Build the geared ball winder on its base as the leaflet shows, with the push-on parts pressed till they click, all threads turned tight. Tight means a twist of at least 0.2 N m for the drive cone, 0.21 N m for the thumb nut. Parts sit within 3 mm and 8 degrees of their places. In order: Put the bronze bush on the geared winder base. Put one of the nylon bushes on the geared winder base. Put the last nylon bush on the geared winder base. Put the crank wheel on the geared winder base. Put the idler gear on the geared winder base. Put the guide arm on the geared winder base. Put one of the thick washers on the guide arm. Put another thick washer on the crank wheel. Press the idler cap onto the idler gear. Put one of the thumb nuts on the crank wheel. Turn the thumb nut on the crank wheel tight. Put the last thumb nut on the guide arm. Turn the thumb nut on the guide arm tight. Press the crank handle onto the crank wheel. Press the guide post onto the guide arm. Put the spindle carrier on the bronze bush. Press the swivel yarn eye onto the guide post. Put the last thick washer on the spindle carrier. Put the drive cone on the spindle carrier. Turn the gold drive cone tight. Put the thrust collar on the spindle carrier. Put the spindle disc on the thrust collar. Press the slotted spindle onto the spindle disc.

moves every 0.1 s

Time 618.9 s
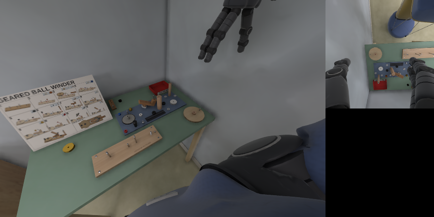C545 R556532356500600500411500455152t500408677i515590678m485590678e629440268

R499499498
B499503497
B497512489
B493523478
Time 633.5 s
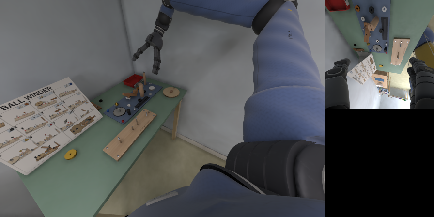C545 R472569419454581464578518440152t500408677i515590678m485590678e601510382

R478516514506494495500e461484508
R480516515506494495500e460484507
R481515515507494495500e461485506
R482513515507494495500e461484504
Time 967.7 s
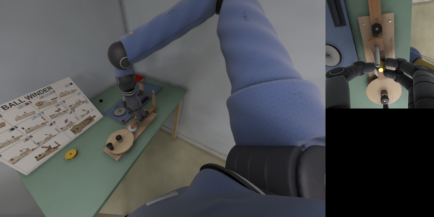C545 R461623357500600500582500442020t500478658i515521660m485520660e555493387

R499498497501451501500
R500499498501451500500e499496498
R500499498500454500500
R499499498500471500500
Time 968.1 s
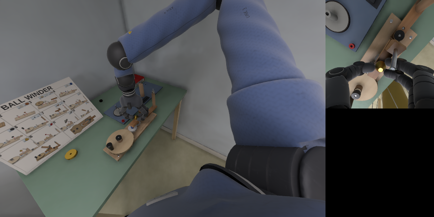C545 R461623356500600500600500502021t500477658i515521660m485521660e554491385

R499499498500489500500
hold
hold
R500498499500501500500t500504500i500496500m500496500
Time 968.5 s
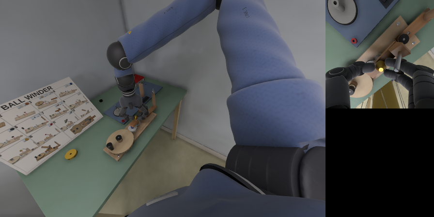C545 R460623356500600500598500519021t500477658i515521660m485521660e553491385

R500498499500503500500t500502499i500498499m500498499e503499500
R500499499500505500500t500507497i500495497m500494497
R499499499500510500500t500501500i500499500m500499500
R499499499500525500500t500506498i500494498m500494498
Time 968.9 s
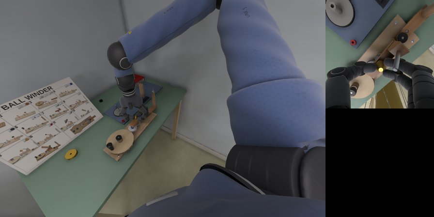C545 R461623356500600500599500514015t500481657i515519659m485518659e554491385

R500499500500541500500t500511495i500490496m500490496e505507503
R500499500500548499500t500513492i500488494m500488494
R500499500500549499500t500511494i500491496m500491496
R500499500500549499500t500511495i500491496e504508504
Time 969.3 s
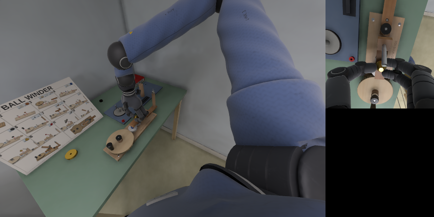C545 R460623357500600500586500449013t500482657i515517659m485516659e555494387

R501498500500549499500t500509496i500492497m500493497
R501499499500549499500t500508496i500493497m500494497e503506503
R501499499500549499500t500507497
R501499499500537499500t500506498i500495498m500496498
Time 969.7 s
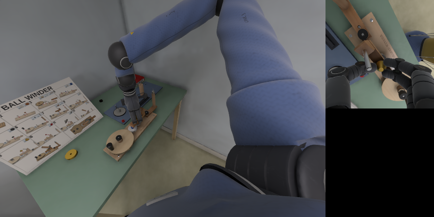C545 R461623357500600500530500405013t500482658i515517660m485516660e556496388

R500499499500517500500t500505498
R500499499500504500500
Rt500504498i500495498m500497498
Ri500496498
Rt500502499i500498499m500498499
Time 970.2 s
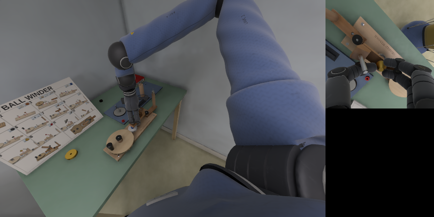C545 R461623357500600500515501401013t500481658i515518660m485517660e556497388

R500499498499499500500t500499500i500499500m500499500
R499499498499496500500t500498500i500501500m500501500
R499499499500493500500t500497500i500503500m500503500e500498499
R499499499500481500500i500503500
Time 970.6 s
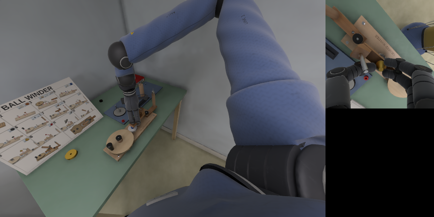C545 R461623357500600500519500402016t500480658i515519660m485517660e556496388

R499499498500465500500t500498500m500503500
R499499498500455501500i500501500e500496497
R499499498501451501500m500502500
R499498498501451501500
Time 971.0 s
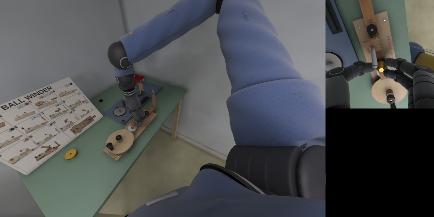C545 R461623357500600500572500431021t500478658i515521660m485520660e555494387

R499498497500451500500t500500501e500496499
R500499497500451500500
R500499498500451500500e501494498
R500499498500457501500
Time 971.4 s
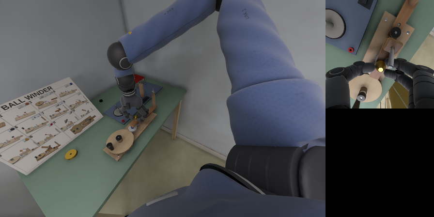C545 R461623356500600500600500496021t500478659i515521660m485521660e554491386

R499498498500475501500
hold
hold
Rt500502500i500498500m500498500
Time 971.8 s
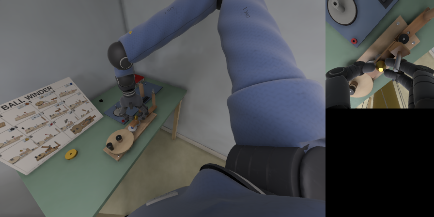C545 R460623356500600500598500519021t500478659i515521660m485521660e554491385

R499499499501502500500t500502499i500499499m500499499
R499499499501505500500t500506497i500495498m500495498
R500499498500511500500t500500499i500499500m500499500
R500499499500525499500t500505497i500495498m500495498e502503502
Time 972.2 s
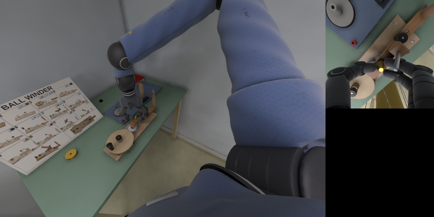C545 R460623356500600500599500510016t500481657i515519659m485519659e554491386

R500498500500540499500t500510495i500491496m500491496
R499498500500548499500t500514493i500489495m500489495e504507504
R500498500500549500500
R501498500500549500500t500512494i500489495m500489495e505507503
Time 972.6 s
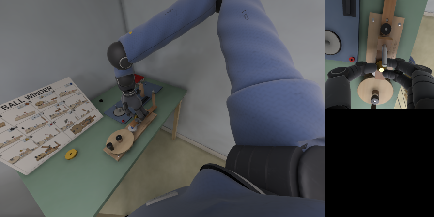C545 R460623357500600500586500448013t500482657i515517659m485518659e555494387

R501499499500549499500t500511495i500490496m500490496
R501499499500549499500t500510495i500491496m500491496e503507503
R501499499499549499500t500509496i500493496m500492496
R501499499499537499500t500507497i500494497m500493497
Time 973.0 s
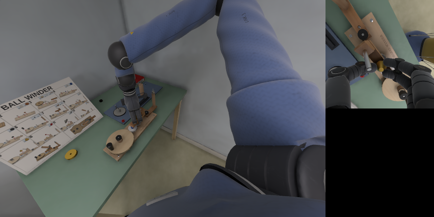C545 R461623357500600500538500408013t500482657i515517660m485517660e556496388

R500499498500517500500m500494497
R500499498500504500500t500506498i500495497m500495497
Rt500505498e501498499
hold
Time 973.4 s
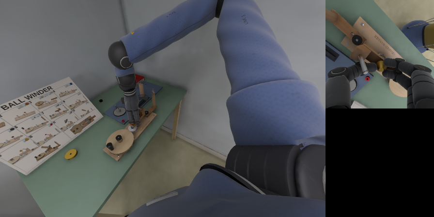C545 R461623357500600500514500401013t500482657i515517660m485517660e556496388

hold
Ri500496498m500496498
R499499499500499500500t500502499i500498499m500498499
R499499499500497500500t500499500i500501500m500501500
R499499499500495500500t500498500i500501500m500502500
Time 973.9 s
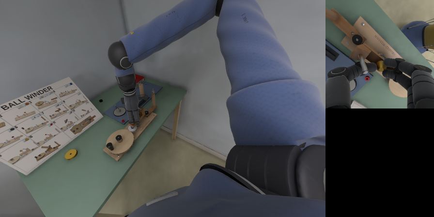C545 R461623357500600500516500401014t500481657i515518660m485518660e556496388

R499499499500490500500t500497500i500503500m500503500
R499499498500475500500i500502500
R499499498500459500500
R499499498500452500500e499495498
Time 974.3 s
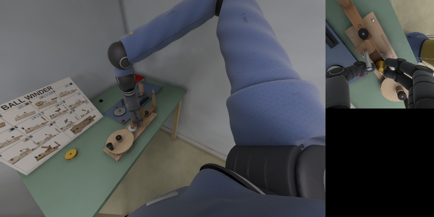C545 R461623357500600500550500413020t500478657i515521660m485520660e555496388

R499499498500451501500
R499498498500451501500e500494497
R499498497501451501500t500499501
R499498497501451501500
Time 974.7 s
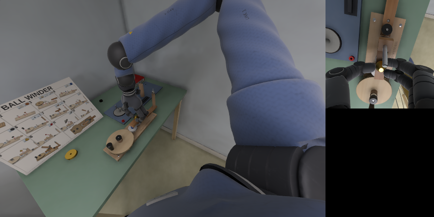C545 R460623357500600500595500468020t500478658i515521660m485521660e554492386

R500499497500451500500e500496498
R500499498500463500500
R499499498500483500500
R500499499i500501500m500501500
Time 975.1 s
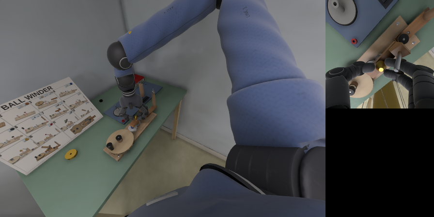C545 R460623356500600500598500519021t500477658i515521660m485521660e554490385

hold
hold
hold
Rt500505500i500495500m500495500
R499499498500502500500
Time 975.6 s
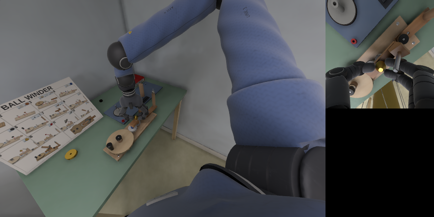C545 R461623356500600500598500519022t500477658i515521660m485521660e554491385

R499499498500505500500t500501500i500499500m500499500
R499499499500510500500t500502498i500499499m500499499
R500499500500525500500t500507495i500495496m500495496e503504502
R500499500500540500500t500507496i500495497m500495497
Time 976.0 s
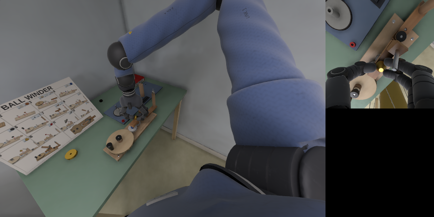C545 R460623356500600500600500507016t500480658i515519660m485519660e554491386

R500498499500548499500t500505498e503507503
R500498499500549499500t500506497i500496498m500495497
R500498499500549499500t500507497i500495498m500494497e503507503
R500498499500549499500t500508496i500494497m500492497
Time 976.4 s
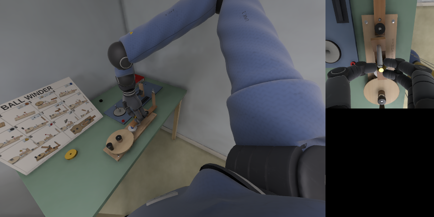C545 R461623357500600500575500434014t500482657i515517659m485518659e555494387

R500498499500549499500i500493497e503507503
R500498499500549499500i500494497
R500498499500537499500t500510496i500492497m500491496
R499499499500517500500t500509496
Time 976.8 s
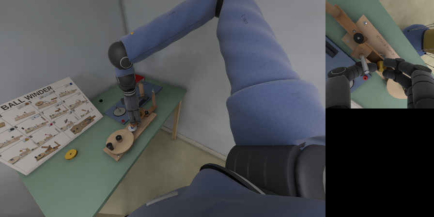C545 R461623357500600500523500403013t500482657i515517659m485518659e556497388

Rm500492497
R499499498t500507497i500493497
Ri500494497m500493497
Rt500503499i500497499m500497499
R499499499500498499500t500500499i500501500m500501500
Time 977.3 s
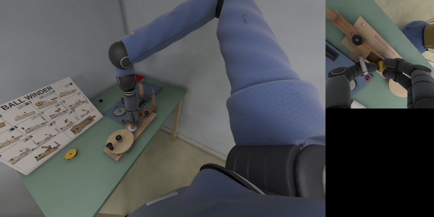C545 R461623357500600500515500401013t500482657i515517660m485518660e556497388

R499499499500496500500t500498500i500502500m500502500
R499499499500493500500t500497500i500503500m500503500
R499499498500481500500e500497499
R499499498500465500500
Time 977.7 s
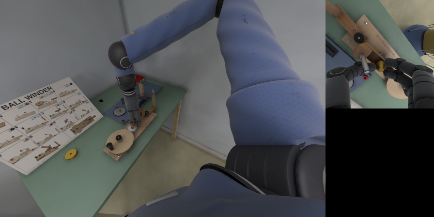C545 R461623357500600500529500404018t500479658i515520660m485520660e556496388

R499499498501455500500e498493497
R499499498501452501500
R499498498500451501500t500499500
R500499498500451500500i500501500e500496498
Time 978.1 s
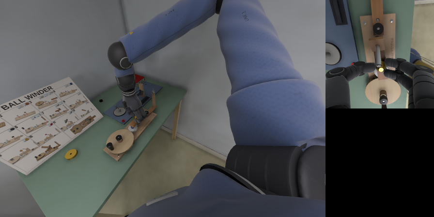C545 R461623357500600500578500438019t500479658i515520660m485521660e555494387

R499499498500451500500t500499501
R499498497500451500500t500499501e500494498
R500498497500458501500
R500499498500476501500
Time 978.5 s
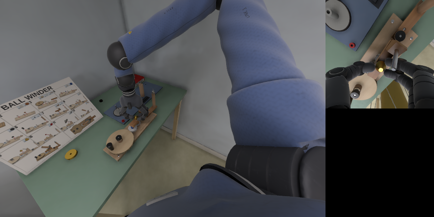C545 R461623356500600500599500511021t500478658i515521660m485521660e554491386

R500499499500492500500
hold
hold
R499499498
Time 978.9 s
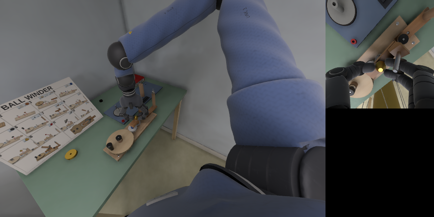C545 R461623356500600500598500518021t500477658i515521660m485521660e554491386

Rt500505500i500495500m500495500
R499499498501501500500t500503499i500498499m500498499
R499499499501503500500t500501500i500499500m500499500
R500499499500505500500t500501499i500499499m500498499
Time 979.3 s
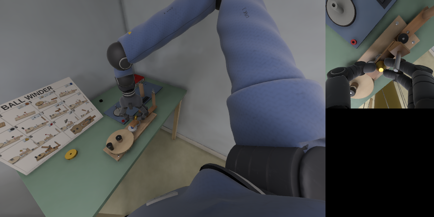C545 R460623356500600500599500515017t500479658i515519660m485519660e553491386

R500499499500512500500t500507496i500493497m500493497e504502501
R500499499500528500500t500513493i500489495m500489495
R499498500500543500500t500514492i500488495m500488495e503506503
R500498500500549499500t500513493
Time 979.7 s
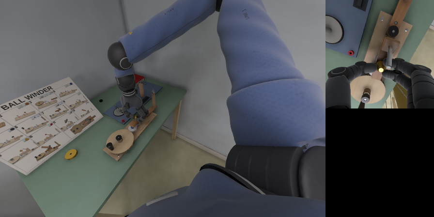C545 R460623357500600500598500478012t500482657i515516659m485516659e554492386

R500498500500549499500t500511494i500491496m500491496e503506503
R500498500500549500500t500509495i500493497m500493497
R500498499500549500500t500507497i500494498m500494498
R500499499500549499500t500506497i500495498m500495498e503508504
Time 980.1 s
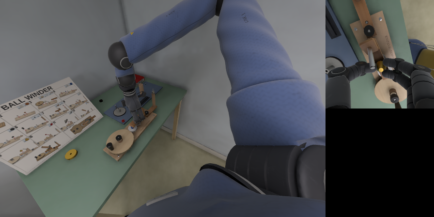C545 R461623357500600500551500414012t500482658i515516659m485516660e556495388

R500499499500547499500t500505498i500496499m500496499
R500499499500533499500t500504498i500497498m500497498
Rt500503498
Rt500503499i500498499m500497499
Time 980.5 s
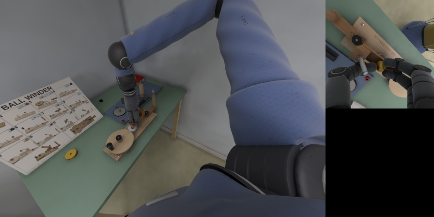C545 R461623357500600500515500401013t500482658i515517660m485517660e556497388

R499499499500500500500t500502499m500498499
Ri500498499
R499499499500499500500t500501499i500499499m500499499
R499499498500498500500t500499500i500500499m500500499
R499499498500496500500t500498500i500502500m500502500e501498499
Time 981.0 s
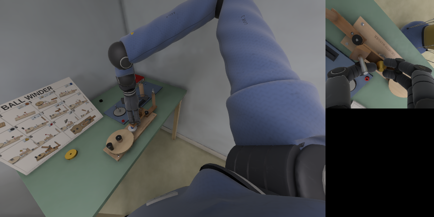C545 R461623357500600500516500401015t500481658i515518659m485518660e556497388

R499499498500492500500t500497500i500503500m500503500
R499499498501478500500
R499499499501462500500e500497499
R499499499500454500500
